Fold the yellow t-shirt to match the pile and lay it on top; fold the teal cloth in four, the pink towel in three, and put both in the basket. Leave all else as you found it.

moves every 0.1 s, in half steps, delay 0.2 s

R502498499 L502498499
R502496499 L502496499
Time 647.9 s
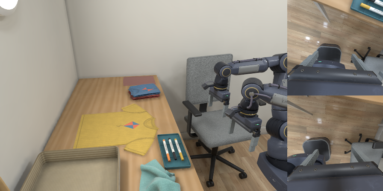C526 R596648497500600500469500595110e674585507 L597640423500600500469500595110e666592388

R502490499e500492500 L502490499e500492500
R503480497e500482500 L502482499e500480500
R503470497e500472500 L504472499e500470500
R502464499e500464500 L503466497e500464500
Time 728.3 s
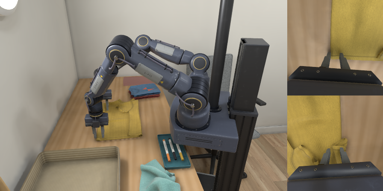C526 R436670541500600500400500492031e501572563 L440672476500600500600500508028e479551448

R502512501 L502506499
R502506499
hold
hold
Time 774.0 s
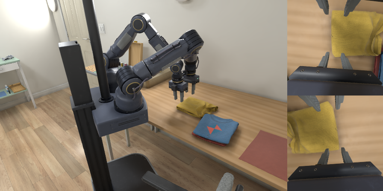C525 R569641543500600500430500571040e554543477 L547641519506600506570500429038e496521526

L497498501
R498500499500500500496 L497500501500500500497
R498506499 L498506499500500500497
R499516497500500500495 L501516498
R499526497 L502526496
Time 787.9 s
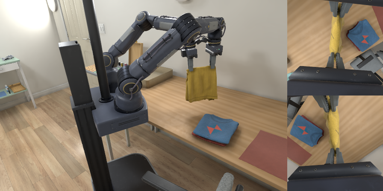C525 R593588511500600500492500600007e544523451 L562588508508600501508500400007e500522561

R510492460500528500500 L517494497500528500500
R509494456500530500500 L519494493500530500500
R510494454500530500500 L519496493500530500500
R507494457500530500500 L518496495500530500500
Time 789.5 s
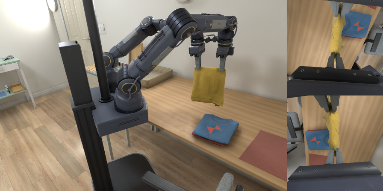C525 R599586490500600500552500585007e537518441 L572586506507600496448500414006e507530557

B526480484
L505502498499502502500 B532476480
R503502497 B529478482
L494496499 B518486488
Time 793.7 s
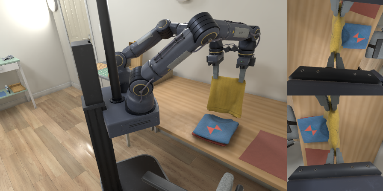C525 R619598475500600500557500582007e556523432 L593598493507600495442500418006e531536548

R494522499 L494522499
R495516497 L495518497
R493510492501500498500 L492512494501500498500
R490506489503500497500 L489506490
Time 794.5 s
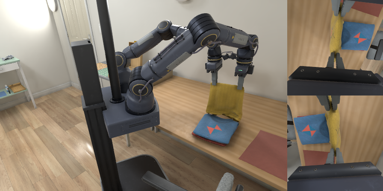C525 R617605472501600502557498582007e554523428 L591605490508600497443502418006e531536547

R479502475503502499500 L479502475
R480502477503500497500 L480504477503500497500e501502487
R478504476504500495500 L480506477504500495500
R480506476504500495500 L479506475504502495500
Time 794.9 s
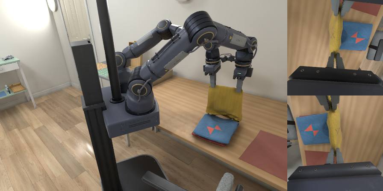C525 R614606467502600504558496582007e550521425 L588606485509600498443504418006e531535544

R479506475506500496500 L479508475506502496500
R479508475506500496500 L477510474506500496500
R480510473506500496500 L477510474506500496500
R478510472507500494500 L480510473507500494500
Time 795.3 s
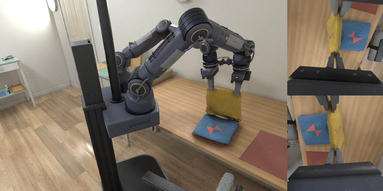C525 R609608461506600508557490581007e543517419 L583608479512599503442510419006e530534539

R478512472507500494500 L478512472507500494500
R478512472507500494500 L477512474507500494500
R477514474507500494500 L477514474507500494500
R477516474507500494500 L478516472507500494500
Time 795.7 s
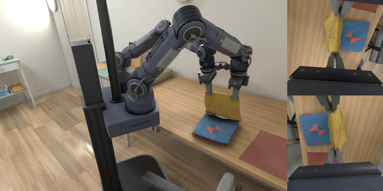C525 R605611456509599512557485581007e539515416 L580611474516599507443515419006e529534534

R478520472509500495500 L478520472507500494500
R478522472509502495500 L478522472507500494500
R476526471507500494500 L476526471507500494500
R475530469507500494500 L475532469508500493500
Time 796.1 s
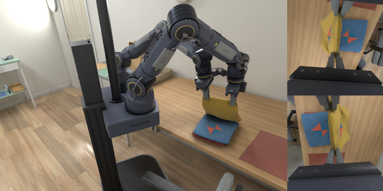C525 R601615449513597519556477580007e533514411 L575615467520597513444522420006e527535524

R475536469507500494500 L475536469508500493500
R476538471507500494500 L475536469507500494500
R480532476507500494500 L480530477509500495500e497526463
R486520483507500494500 L485522484507500494500e497522472
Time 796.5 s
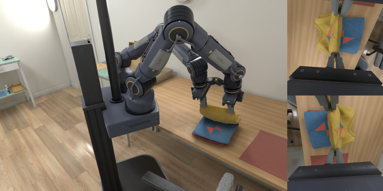C525 R596621443516596523555471578007e530515408 L570621461524595518445529422006e526537517

R492508494 Le497510483
hold
hold
hold
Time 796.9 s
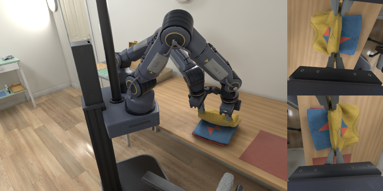C525 R594627439520594528554466577007e528517404 L568627457527594523446534423006e525541511

hold
hold
R494506495503500497500 L494506495503500497500
R490514489506500496500 L488516488506500496500
R482526481507500494500 L482528481506502496500
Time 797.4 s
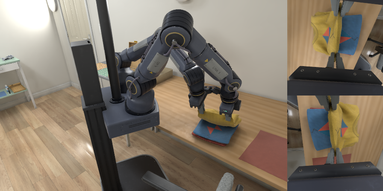C525 R594627439520594528554466577007e528518403 L568627457527594523446534423006e525541510

R480534477507500494500 L480534477507500494500
R479534475507500494500 L478534476507500494500
R481530478506500496500 L480530476506500496500
R484526482506500496500 L484526482504500495500
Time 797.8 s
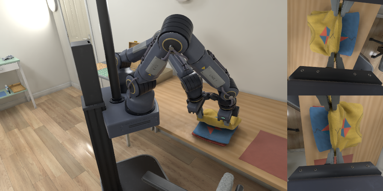C525 R591632435523592532553461575007e527521398 L565632453529592527447539425006e523545504

R487522485 L487522485503500497500
R486518487503500497500e490524473 L488518488503500497500
R488516488e486524474 L488516488
R488516488e486526474 L488516488501502498500
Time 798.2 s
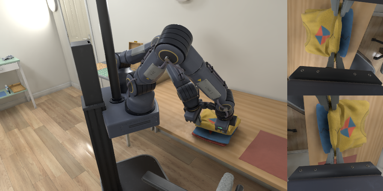C525 R588638431525590536552456574007e524527392 L562638449532590530448543426006e521550497

R491512491503500497500 L491512491503500497500
R494508495 L494508495503500497500
R495504496 L493506497
R496500498501500498500 L496502498501500498500
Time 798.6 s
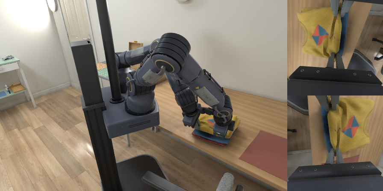C525 R586642428526589538551454573007e521532387 L560642446533589532449546427006e519553494

hold
hold
hold
R497500501 L497500501
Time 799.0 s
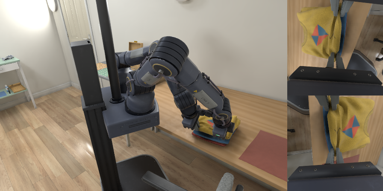C525 R585643427527588539551453572007e520533385 L560643446534588533449547428006e518554492

R497502501500500500503 L496502500500500500503
hold
R498500499500500500511 L496500500500500500511
hold
R497498501
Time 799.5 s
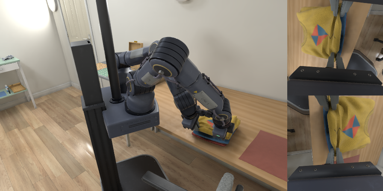C525 R585643427527588539551453572010e520533385 L559643445534588534449547428007e518555492

R497496501
L499498502
R497498501
hold
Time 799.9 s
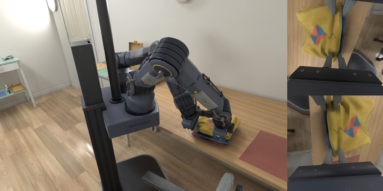C525 R585643427527588539551453572018e520533385 L559643445534588534449547428018e518555492

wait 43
R497498501500500500508 L497498501500500500509
hold
hold
L497498501
R497496501
hold
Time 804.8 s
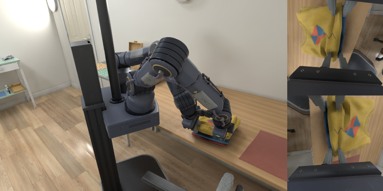C525 R585643427527588539551453572019e520533385 L559643445534588534449547428026e518555492

L497496501
R495490496e485502493 L494490495
R491480491e474500490 L489480490
R485470484e463496489 L485470484
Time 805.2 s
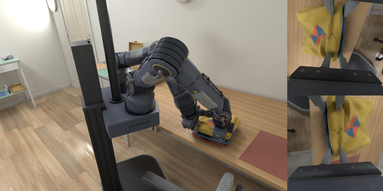C525 R585643427527588539551453572026e520533385 L559643445534588534449547428026e518555492

R484466482500500500503e458494491 L484466482
R486468483e463492494 L485468484
R490476489498500499504e478490501 L489476490497500501503
R494480499494500504500 L493478501493500506500
